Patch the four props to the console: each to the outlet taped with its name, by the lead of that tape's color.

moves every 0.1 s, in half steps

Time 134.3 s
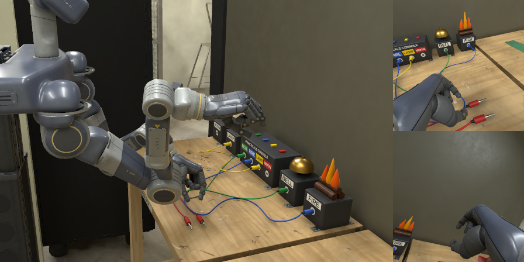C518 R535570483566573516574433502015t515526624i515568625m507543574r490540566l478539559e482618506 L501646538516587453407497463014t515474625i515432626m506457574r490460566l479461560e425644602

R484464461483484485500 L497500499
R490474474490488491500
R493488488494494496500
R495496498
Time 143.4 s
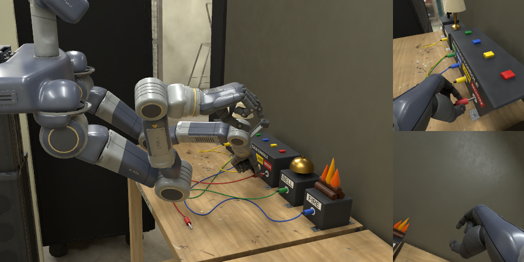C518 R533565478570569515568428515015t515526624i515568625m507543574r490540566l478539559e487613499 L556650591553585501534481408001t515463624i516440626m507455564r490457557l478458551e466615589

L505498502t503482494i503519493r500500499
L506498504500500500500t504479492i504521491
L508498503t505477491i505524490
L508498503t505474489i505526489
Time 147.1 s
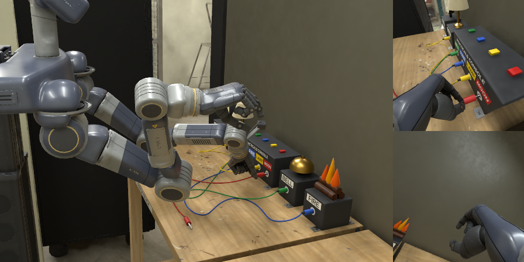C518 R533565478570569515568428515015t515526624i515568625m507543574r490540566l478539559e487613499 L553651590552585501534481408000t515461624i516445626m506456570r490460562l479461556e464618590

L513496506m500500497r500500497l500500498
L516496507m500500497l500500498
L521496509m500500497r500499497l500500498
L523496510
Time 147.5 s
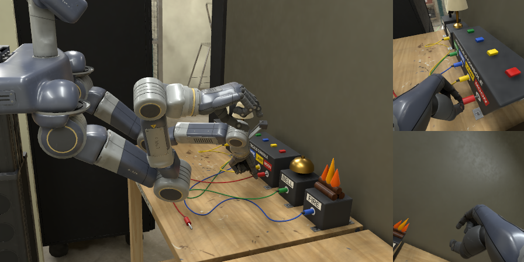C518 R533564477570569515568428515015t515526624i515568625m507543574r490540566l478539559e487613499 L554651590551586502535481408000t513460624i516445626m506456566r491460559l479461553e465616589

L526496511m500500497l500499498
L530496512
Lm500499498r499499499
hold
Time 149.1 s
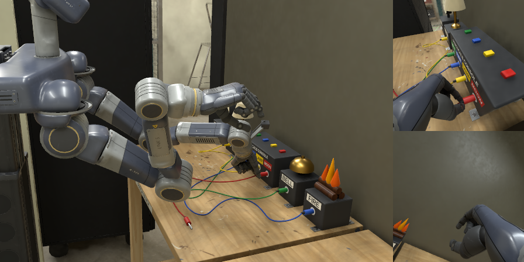C518 R533565478570569515568428515015t515526624i515568625m507543574r490540566l478539559e487613499 L556651591553585501534481408000t515461624i516444626m506455564r490458557l478459551e466616589

L494496500t500512500i499489499m500501506r500502508l501502507
L494494500t500513500i499488499m500501508r500501505l500501505
L494496500l500501503
L494498500t500504500i499496500m500501504r500500502l500500502
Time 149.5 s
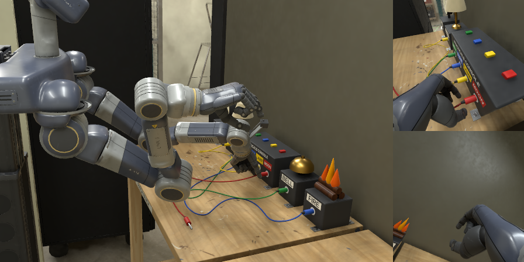C518 R533565477570569515568428515015t515526624i515568625m507543574r490540566l478539559e487613499 L555650591553585501534481408014t515474624i515432625m506456573r490459562l478461557e465616589

L493494499m500500502
L490484497r500500502
L478466494i500501500r500500502l500500502
L464450486500504500500
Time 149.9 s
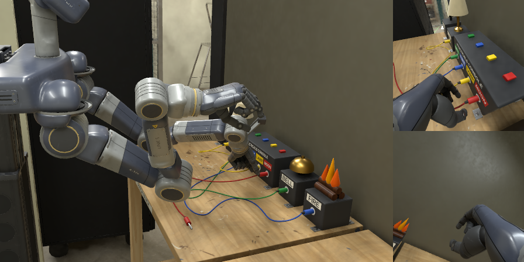C518 R533565478570569515568428515015t515526624i515568625m507543574r490540566l478539559e487613499 L552645589553585501533481408014t515474624i515432625m507457574r490459565l478461559e464617590

L455450479502514499500r500501501e487518520
L448458473502526499500r500501501
L448472471503532501500l501500500
L450482472504536500500
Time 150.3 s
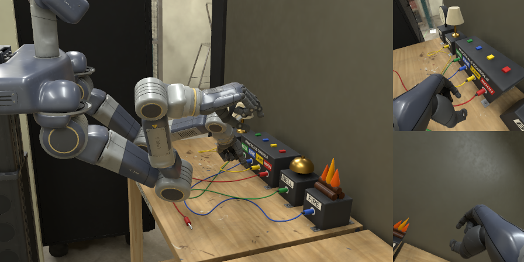C518 R533565478570569515568428515015t515526624i515568625m507543574r490540566l478539559e488613499 L543637584553585494518482403014t515474624i515433625m507457574r490460566l478461560e460623595

L452488472504538499500
L454488471504538499500
L454486471504538500500
L454486471504538500500
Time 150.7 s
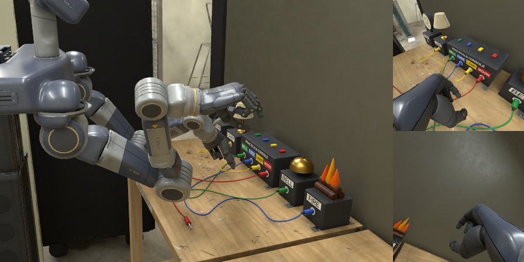C518 R533565478570569515568428515015t515526624i515568625m507543574r490540566l478539559e487613499 L531634576549585480486486402014t515474624i515433625m507457574r490460566l479461560e452630599

L454486471504538499500e471516520
L455486473504538499500
L455486473504538500500
L454486471504538500500
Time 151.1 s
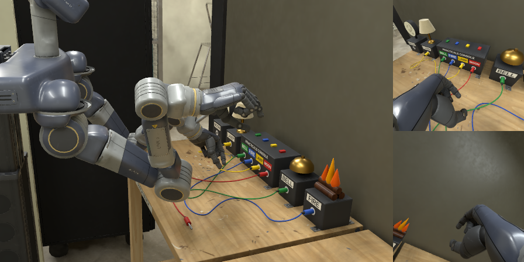C518 R533565478570569515568428515015t515526624i515568625m507543574r490540566l478539559e487613499 L521631570542586470458489410014t515474624i515433625m507457574r490460566l479461560e446634602

L453488469502538499500
L453488469502538499500
L453490469504538499500
L451496468504538499500e474512510
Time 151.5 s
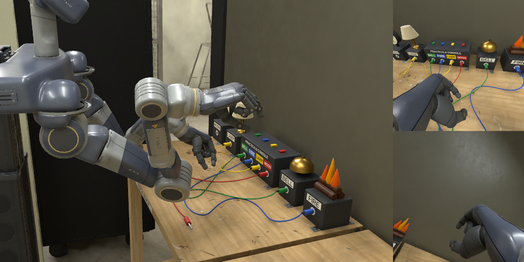C518 R533565478570569515568428515015t515526624i515568625m507543574r490540566l478539559e487613499 L511629563533586461434492425014t515474624i515433625m507457574r490460566l479461560e440637604

L448500467504538499500
L447502465501538497500
L447506463501538497500
L445510464501536497500
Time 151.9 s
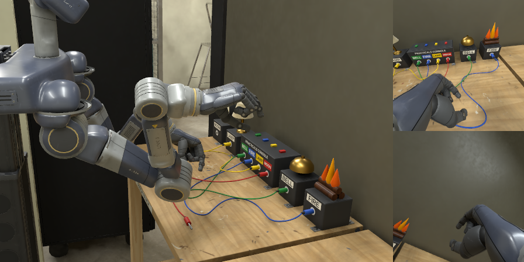C518 R533565478570569515568428515015t515526624i515568625m507543574r490540566l478539559e487613499 L499630555522586455415494447014t515474624i515433625m507457574r490460566l479461560e431641605

L445512464501536497500
L448512467501534497500e455516494
L459508473501526497500e466510496
L474506482502518499500e476508494
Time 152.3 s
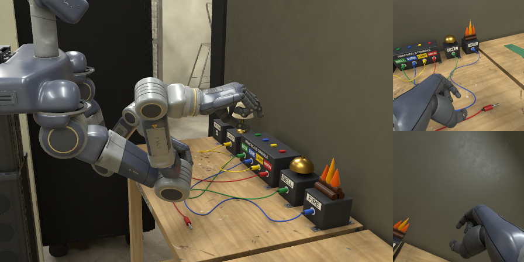C518 R533565478570569515568428515015t515526624i515568625m507543574r490540566l478539559e487613499 L489633548514587452406496467014t515474624i515433625m507457574r490460566l479461560e421645603

L486502491502510499500e487504494
Le496502500
hold
L498500501
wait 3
L498500501
hold
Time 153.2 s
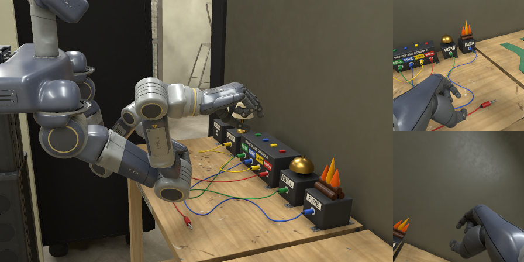C518 R533565478570569515568428515015t515526624i515568625m507543574r490540566l478539559e487613499 L488633547512587452405497469014t515474624i515433625m507457574r490460566l479461560e420646602

hold
L502512484
L506524467
L512536450
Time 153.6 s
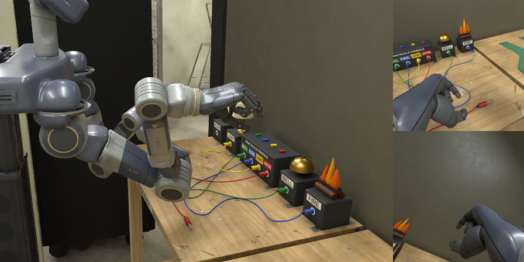C518 R533565478570569515568428515015t515526624i515568625m507543574r490540566l478539559e487613499 L490637543512587452405497469014t515474624i515433625m507457574r490460566l479461560e419646601

L518546441
L519548441
L517546446
L515546457e509500496
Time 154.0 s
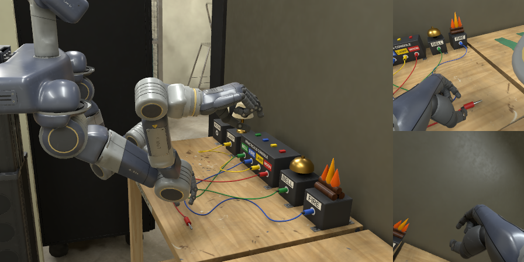C518 R533565477570569515568428515015t515526624i515568625m507543574r490540566l478539559e487613499 L494647530512587452405496469014t515474624i515433625m507457574r490460566l479461560e421646598

L512546470
L506544483
L501540491
L497530499
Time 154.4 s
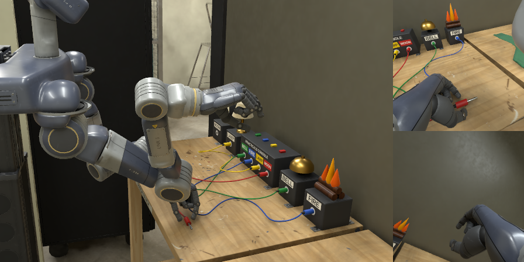C518 R533565478570569515568428515015t515526624i515568625m507543574r490540566l478539559e487613499 L496657527512587452405497469014t515474624i515433625m507457574r490460566l479461560e419647597

L498520501
hold
hold
hold
Lt500495500i500502501
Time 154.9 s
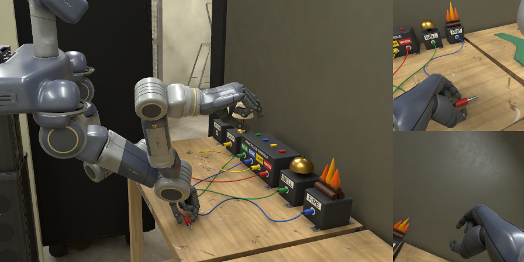C518 R533565478570569515568428515015t515526624i515568625m507543574r490540566l478539559e487613499 L496658527513587452405497469014t515474624i515434625m507457574r490460566l479461560e416648596

hold
Lt500495500i500503501
L496506500t500496500i500505500
Lt500496500i500506500
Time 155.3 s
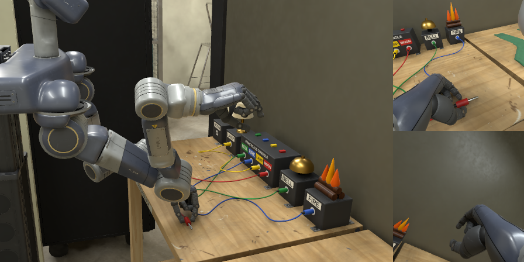C518 R533565478570569515568428515015t515526624i515568625m507543574r490540566l478539559e487613499 L496658527514587452405498469006t515468624i516436626m507457574r490460566l479461560e416648596

Lt500496500i500507500
Lt500496500i501508499
Lt500496500i501509499
Lt500497499i501507498
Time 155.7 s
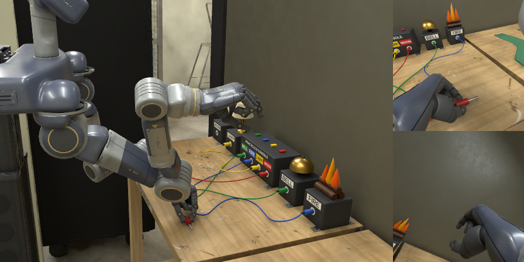C518 R533565478570569515568428515015t515526624i515568625m507543574r490540566l478539559e487613499 L496658527514587452405498469003t515466625i516440627m507457574r490460566l479461560e416648596

Lt500490497i501512496m500500498r500499498l500500498
Lt501485494i502518493m500500497r500500497
Lt501483494m500500497l501500497
L495500498t502483494i503518493m500500497r500500497
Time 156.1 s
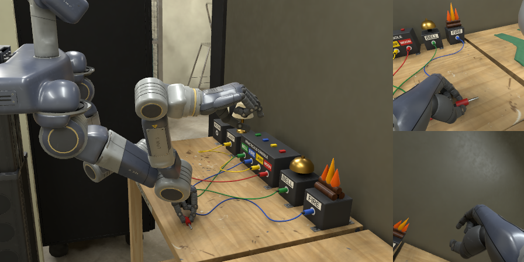C518 R533565478570569515568428515015t515526624i515568625m507543574r490540566l478539559e487613499 L496658527514587452405498469001t515465624i516441626m507456571r490460563l479461557e416648596

L495488498499498503500m500500497r500500497l501500497
L496466500499492503500m500500497
L496442501500482500500t502488496i502513496m500500497r500500497l500500498
L499438513502474499500t501492498i501509498m500500497l500500498
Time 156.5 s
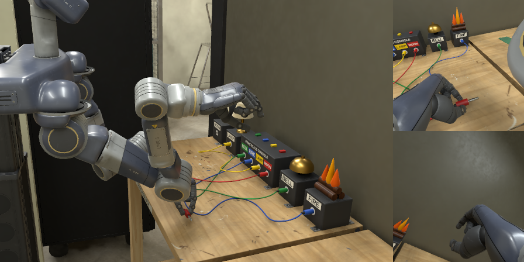C518 R533565478570569515568428515015t515526624i515568625m507543574r490540566l478539559e487613499 L496649527517587453408497460002t515466624i516441626m507456568r491460560l479461554e423646597

L502452538502468499500m500500497r500500497e541486501
L504470559500464500500t502490497i502511497m500500497r499499498l500499498e512494504
L507486571500462500500t502491497i502509497m500500497e493502503
L509494576500462500500t502489497i502510497m500499498r499499499e486504501
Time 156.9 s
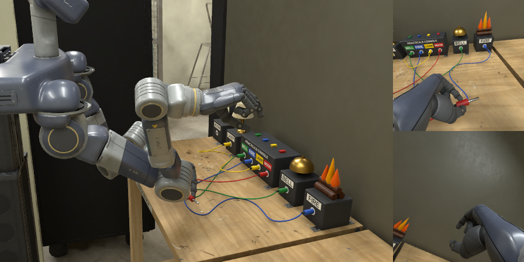C518 R533565478570569515568428515015t515526624i515568625m507543574r490540566l478539559e487613499 L498644540529587460422497437002t515466625i516442626m507456564r490460558l479460552e427645597

L509498576502462499500t501490497i501508497r500499499l500499499e486504503
L509498576502462499500
L509496576502462499500i501509497r500498499
L509496576502462499500
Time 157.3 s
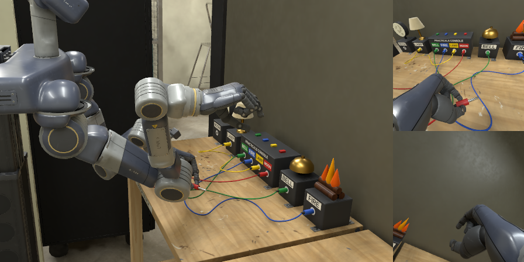C518 R533565478570569515568428515015t515526624i515568625m507543574r490540566l478539559e487613499 L501643557540587471443498418003t515466624i516441626m507455564r490458557l478459552e424646597

L508496574503464501500m500500501
L510496574503464501500
L511496575502462499500
L511498575502462499500e513494512
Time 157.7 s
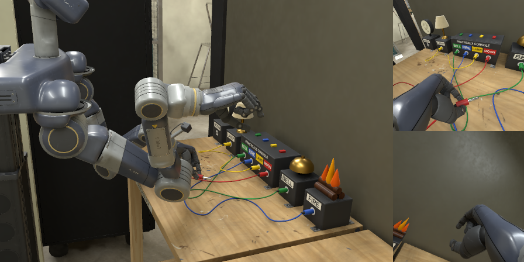C518 R533565478570569515568428515015t515526624i515568625m507543574r490540566l478539559e487613499 L503643574546587484469499405003t515466624i516441626m507455564r490458557l478459552e425645598

L511496575500462500500e519490514
L511494575500462500500e520490512
L510496574502462499500e519490510
L510496574502462499500e522490511
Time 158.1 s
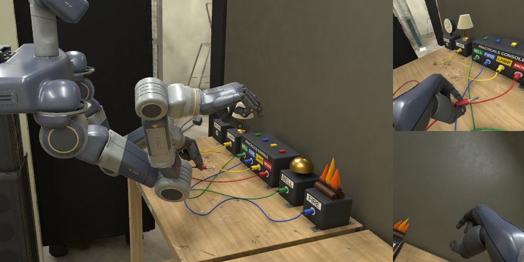C518 R533565478570569515568428515015t515526624i515568625m507543574r490540566l478539559e487613499 L506642589549587496493499400003t515466624i516441626m507455564r490458557l478459552e428644601

L510496574502462499500
L511496575502462499500e522490500
L512496575502462499500e521494487
L508496579502464499500e519494488
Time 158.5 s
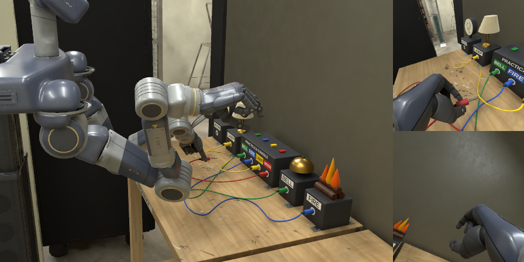C518 R533565478570569515568428515015t515526624i515568625m507543574r490540566l478539559e487613499 L509642606548587511522500402003t515466624i516441626m507455564r490458557l478459552e432642600

L503496589502468499500t502490497
L495498601500474500500i501509497
L486500607500482500500
L483500608500488500500l500500501
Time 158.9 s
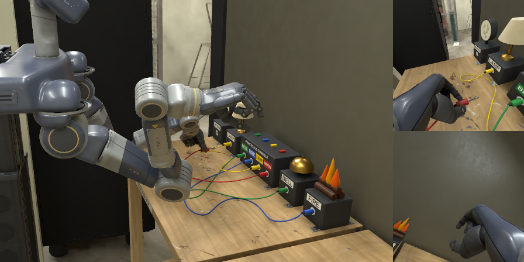C518 R533565478570569515568428515015t515526624i515568625m507543574r490540566l478539559e487613499 L508641631544587520542500409003t516466624i516441626m507455564r490458557l478459552e433641603

L480500607502490499500
L479500605502490499500t501489497i501510497m500500499
L479500605502490499500t501487496i502512496l500500499e488494530
L479500605500492500500t501486496i502513496e492490533
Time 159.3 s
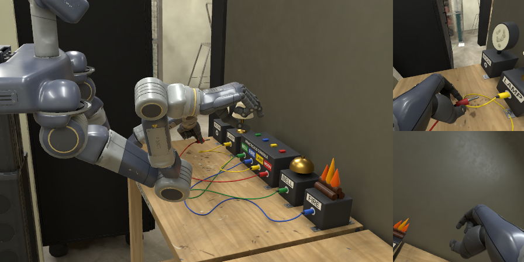C518 R533565478570569515568428515015t515526624i515568625m507543574r490540566l478539559e487613499 L504642654543587524548500412002t515466624i516441626m507455564r490457557l478459552e430640608

L479502605500492500500t502485495i503515495m500500499e495490532
L479500605502490499500t502483494i503517494r500499499
L479500605502490499500t502483494
L481500602500492500500
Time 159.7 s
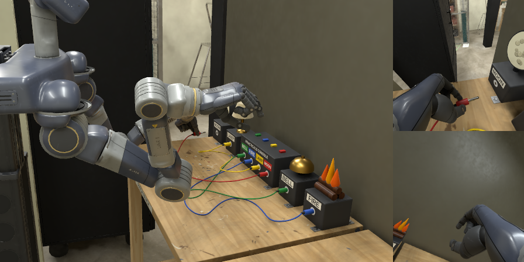C518 R533565478570569515568428515015t515526624i515568625m507543574r490540566l478539559e487613499 L500643678541587527554500416002t515465624i516441626m507455563r490457556l478459551e430638615

L483502599500494500500l501499500
L495508584502500499500
L512516558502510499500
L525520531502516499500
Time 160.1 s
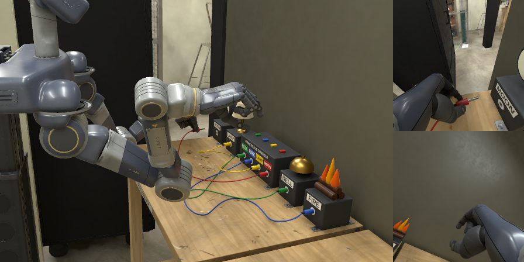C518 R533565478570569515568428515015t515526624i515568625m507543574r490540566l478539559e487613499 L501645694542587525551500414002t515465624i516441626m507455563r490457556l478458551e431634621

L532522509502520499500
L532520498500520500500e496498506
L526518496500518500500t502485495i502515495e496498506
L516510498499512498500t501490497i501510497
